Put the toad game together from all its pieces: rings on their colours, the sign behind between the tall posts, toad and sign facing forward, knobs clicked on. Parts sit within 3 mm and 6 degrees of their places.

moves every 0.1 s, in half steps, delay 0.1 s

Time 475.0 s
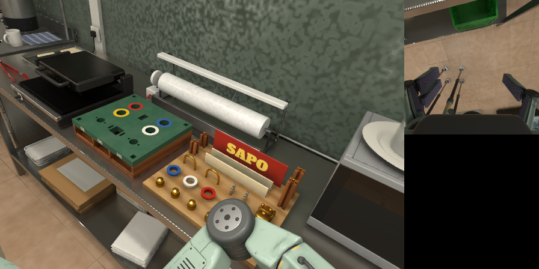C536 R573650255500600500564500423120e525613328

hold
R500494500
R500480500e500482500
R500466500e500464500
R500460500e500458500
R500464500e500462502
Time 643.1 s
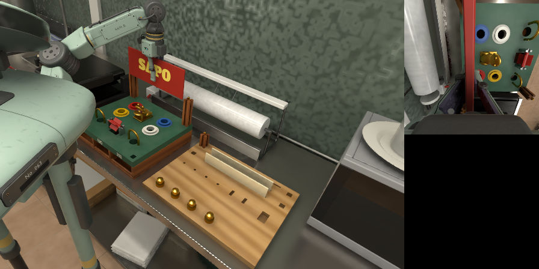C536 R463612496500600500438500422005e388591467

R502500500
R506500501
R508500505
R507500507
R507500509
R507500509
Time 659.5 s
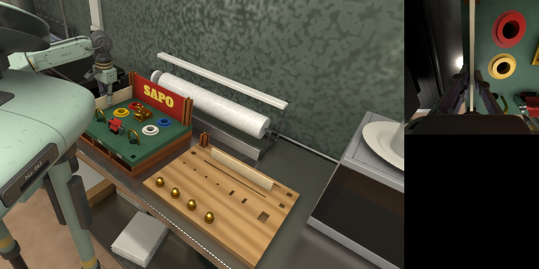C536 R414643498499600501578501438013e341606449

R500472500498500498500
R504446498
R513424495498500500522e524460499
R534416488e538448504
R557422480e549450512
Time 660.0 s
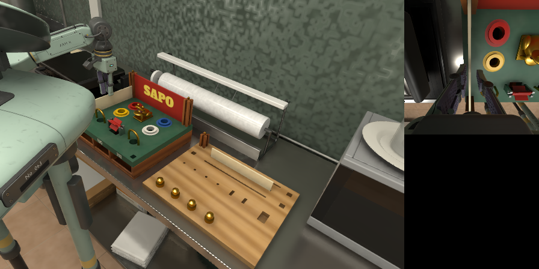C536 R419626496500600500578500438032e347598450

R577442474e559454517
R592462470e562462519
R600476467e567482534
R601486465e570498544
R601490465e572496538
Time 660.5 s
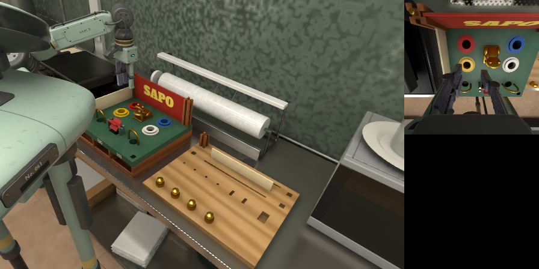C536 R442617489500600500578500438040e364590457

R603488465e582502541
R603488465e587498534
R601490465e586490522
R601488465e594502525
R601488465e596502519
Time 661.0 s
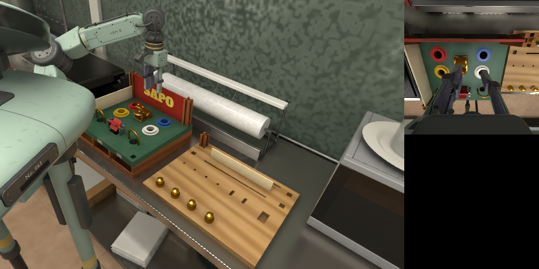C536 R470614479500600500578500438040e389590466

R600490467e594490503
R605486465e597484493
R603486465
R600492467
R596508469
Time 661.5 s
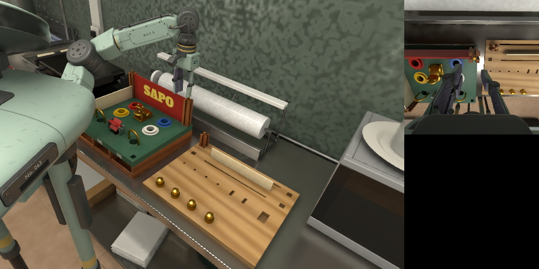C536 R499611470500600500578500438040e417587465

R588526472
R571556478
R556582482e533532510
R537596490e512536517
R521598494e500538522
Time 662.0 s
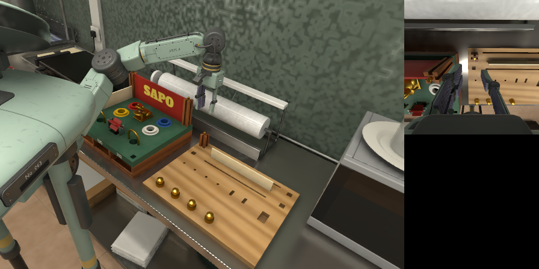C536 R517627464500600500578500438040e431594465

R508586499
R502566500
R500546500
R500528500
R500512500
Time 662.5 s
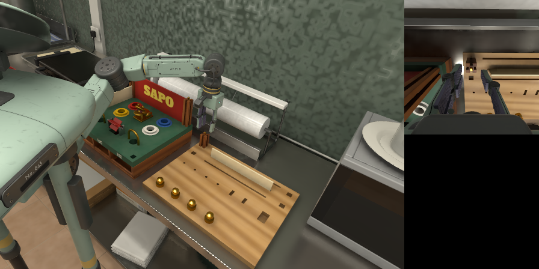C536 R518644463500600500578500438040e430602469

hold
hold
R500516502
R500536502
R500554502e495516509
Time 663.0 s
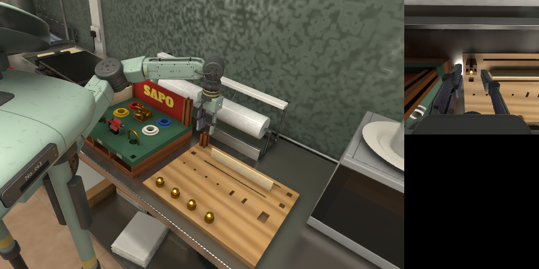C536 R518648463500600500578500438040e429604471

R498562500500500500496
R498550500
R500532500
R500514500
hold
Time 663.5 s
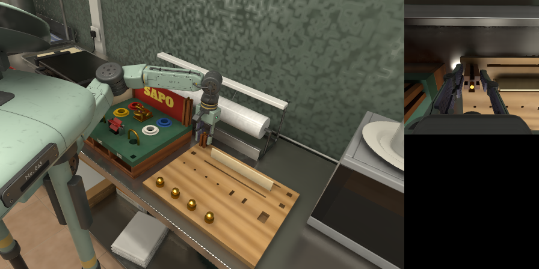C536 R518659463500600500578500438036e428608473

R500500500
R500500498500500500481
hold
hold
hold
hold
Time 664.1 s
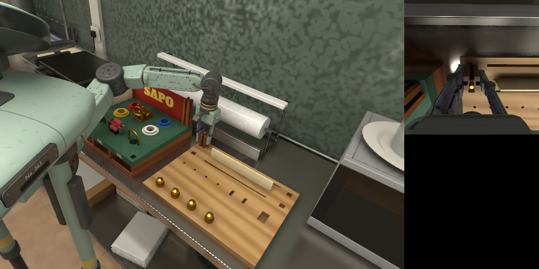C536 R518659463500600500578500438028e428608473

hold
hold
hold
R500494500
R500486500
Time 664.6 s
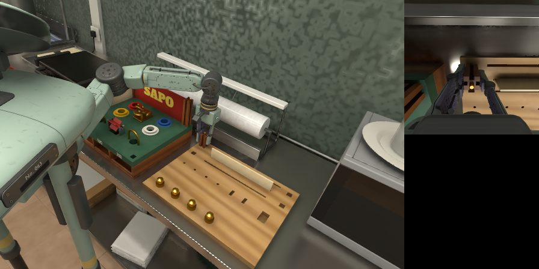C536 R518659463500600500578500438027e428608473

R500472500
R498458500
R489442493e493468489
R470428481e479458488
R449426466e462462494
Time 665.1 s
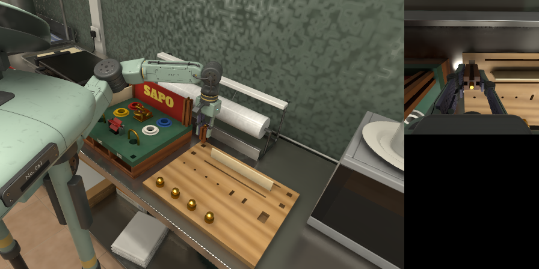C536 R513643460501600500578500438027e426601470

R433440454e455488507
R423458449e449498510
R417470446
R414478444
R412484442
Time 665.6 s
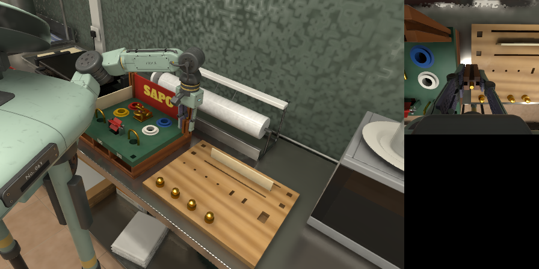C536 R494634447501600501578500438027e410598472

R414488442
R414492442e438490495
R412494442
R410496442
R416500444
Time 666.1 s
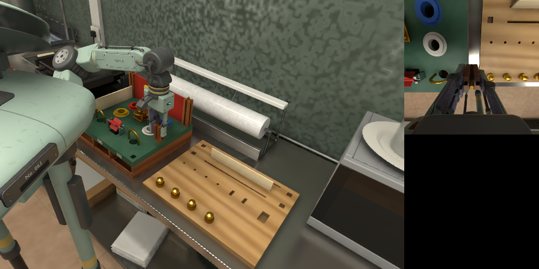C536 R468631430501600501578500438027e392596471

R421504447
R434510456
R455520469
R474524481
R489522493
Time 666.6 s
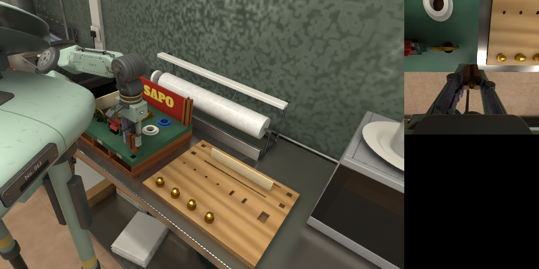C536 R455635421501600501578500438027e383598470

R498518500
hold
R500504500
hold
hold
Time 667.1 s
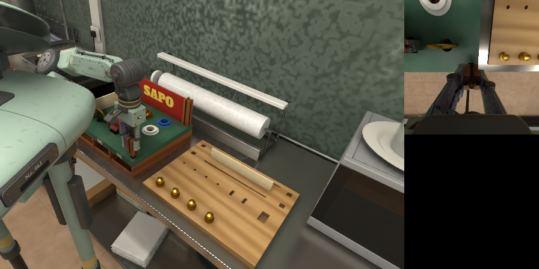C536 R455638421500600500578500438027e382599470

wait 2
R500504500
R500508502
R500510502
R500510500
R498510500
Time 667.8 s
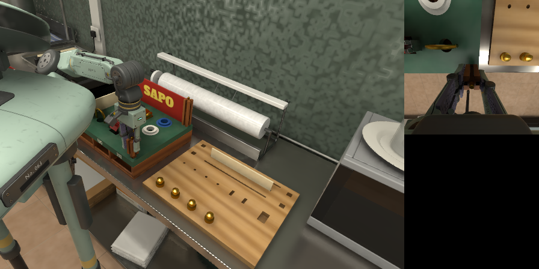C536 R455640421500600500578500438027e382600471

R498512500
R500514500
R500516500
R500518500
R500520500
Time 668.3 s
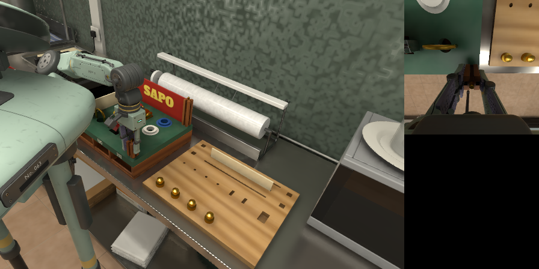C536 R455642421501600500578500438027e382601471

R502520500
R502516500
hold
R500510500
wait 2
R500506500
R500502500
R500500500
R500498500
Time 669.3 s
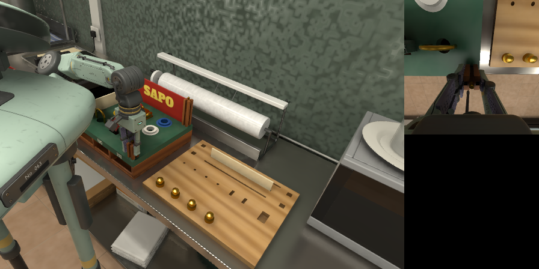C536 R455643421500600500578500438027e382602471

hold
hold
R500498500500500500510
R500498500500500500506
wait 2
R500494500500500500507
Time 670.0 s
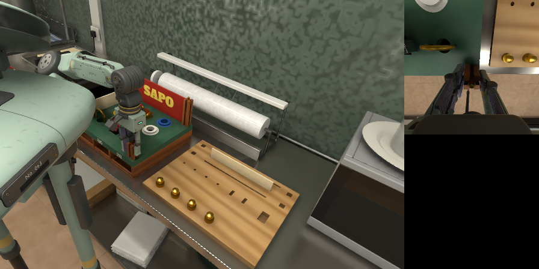C536 R455643421500600500578500438033e382601471

R500480500
R502462500
R506440499
R520432500500504502478
R548444503500512502500
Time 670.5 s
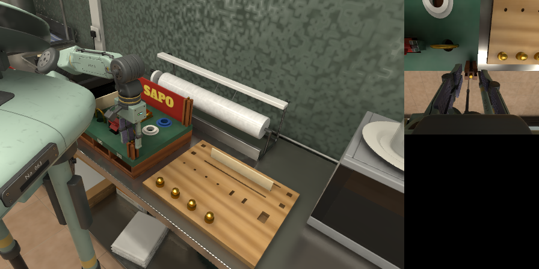C536 R458629421500600500577500436038e385596469

R568466506500520500500
R574486504500530500500e572488502
R574500504500536500500
R574508504500538498500
R574512504500538498500
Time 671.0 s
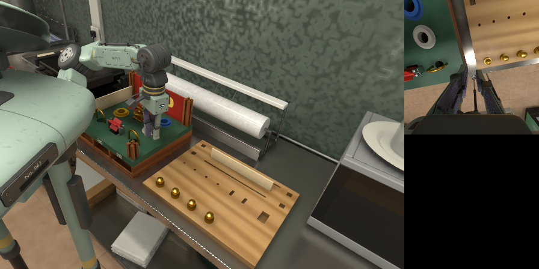C536 R478627423499600500554500416018e405594470

R572516504500538498500
R572520504500538498500
R572522506500538498500
R572522506500538498500
R572522504502538498500e561518491
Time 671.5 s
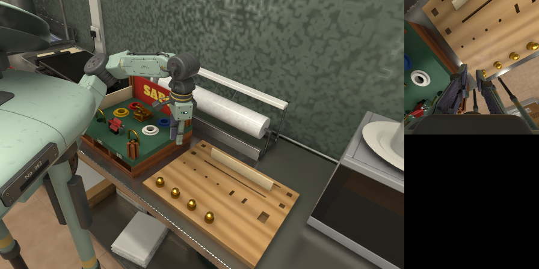C536 R496631424499600499524499403018e425601471

R572522504502540498500e560518489
R574522504500540498500e560522487
R574524506500538498500
R574524506500538498500
R572522504500538498500
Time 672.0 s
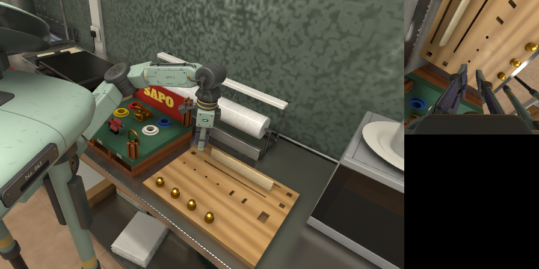C536 R517637425499600499485499401018e441606467

R574524504500540498500
R574524506502540498500e551516474
R572524506502538498500e550512471
R572524504500538498500e548514469
R576528505500538498500
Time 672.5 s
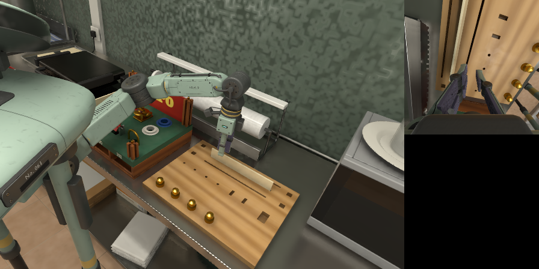C536 R537644427499600500450499413018e457611459

R576530505500532498500
R570530504500522498500
R554528504500512496500
R532526504502506496500
R512518503
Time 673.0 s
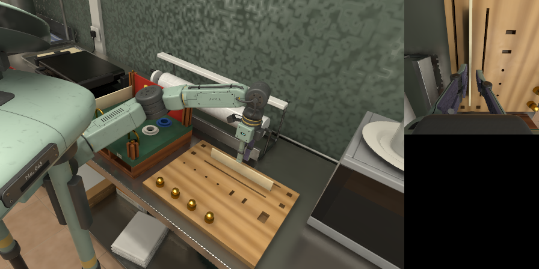C536 R551651428500600500438500422018e468616450

hold
R500502500
hold
hold
R500514498
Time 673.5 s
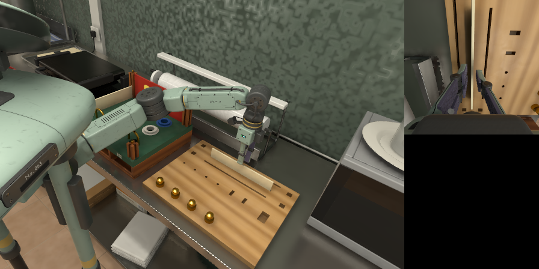C536 R551651428500600500438501422018e467616451

R500532498e497510508
R500548500e497518512
R500552500498500500496e496526514
R500544500e499524510
R500526500500500500500e497512506
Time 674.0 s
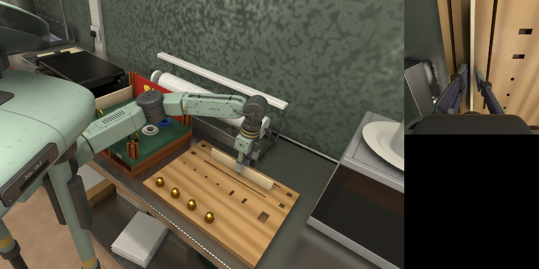C536 R551663428500600500438500422014e467622453

R500512500
R500502500
hold
R500500500500500500486
hold
hold
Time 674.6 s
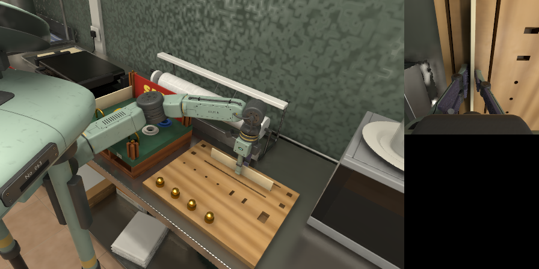C536 R551664428500600500438500422010e467622454

hold
hold
hold
hold
hold
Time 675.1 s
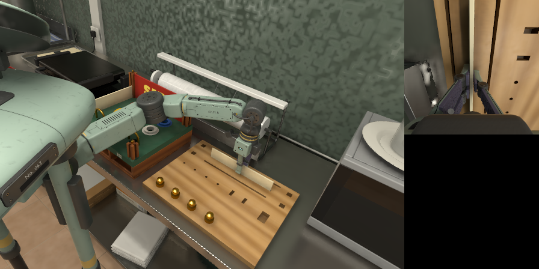C536 R551664428500600500438500422005e467622454

R500498500
R500490500
R500478500
R500462500
R496448502
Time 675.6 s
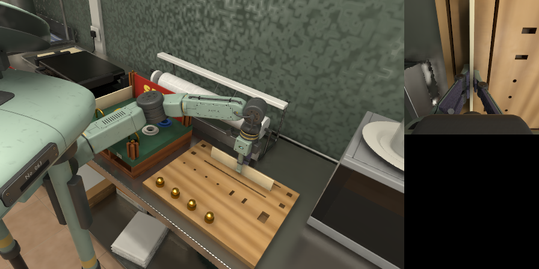C536 R551661428500600500438500422005e467620453

R481430504500496500500
R467418508500492500500e477456505
R454420513500482500500e466454514
R446432516500472502500e462462520
R444446516500466502500
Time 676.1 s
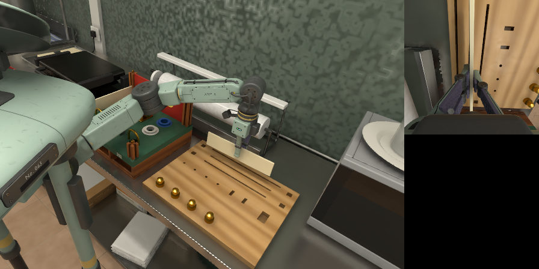C536 R543641430501600500446501416005e460610455

R448454514500464502500
R448460514500464502500
R448464514498464502500
R448466516500464502500e453480521
R450468516500466500500e452476519
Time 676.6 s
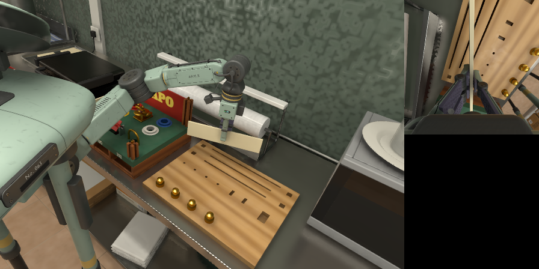C536 R528630434500600500478500403005e449604461

R448470514500464500500e452476517
R448472514500464502500
R448472516500464502500
R450472515498466502500
R448472514500466502500
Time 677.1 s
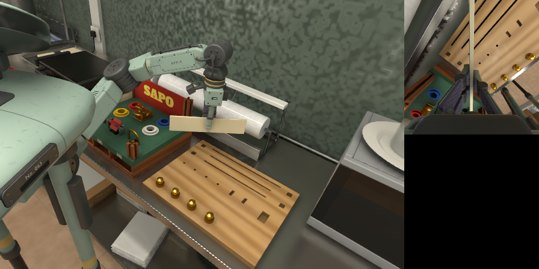C536 R513621438500600500515500401005e435599466

R448472514500464500500
R448474514500464500500e445476506
R448474516500464502500e445474504
R448474516500464502500e447478502
R448476514500464500500
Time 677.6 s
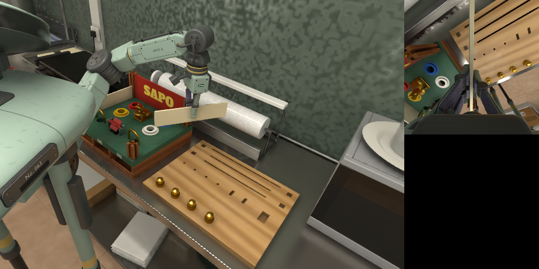C536 R498613442500600500548500412005e421593467

R450478515500466500500
R448480514498466502500
R446482516498464502500
R446488516500466502500
R446500514500474500500e442494499
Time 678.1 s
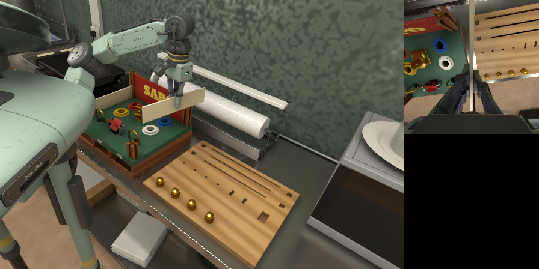C536 R485609446500600500572500431005e406589467

R452512513500486500500e447504502
R471518509500494502500
R489518505
R498512502
R500504500
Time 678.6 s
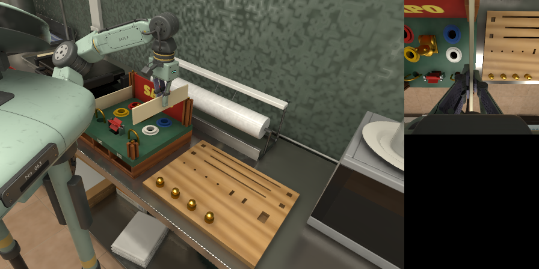C536 R477612448500600500578500438005e398591468

hold
R500500500
hold
R500500500
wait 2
R500502500
R500504502
R500506502
